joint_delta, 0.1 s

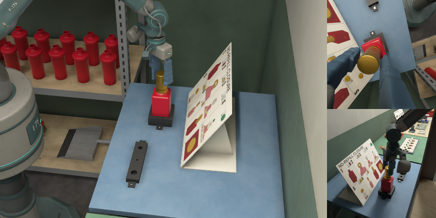R joints -14 39 95 -1 45 -30, 601 143 991, 1 -1 -100, -70 71 -1, 50. Torso joints 262. Base. Camera 634 -1204 1955, -1 77 -64, 100 1 0

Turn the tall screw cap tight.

R510492515507495220500 B500500500
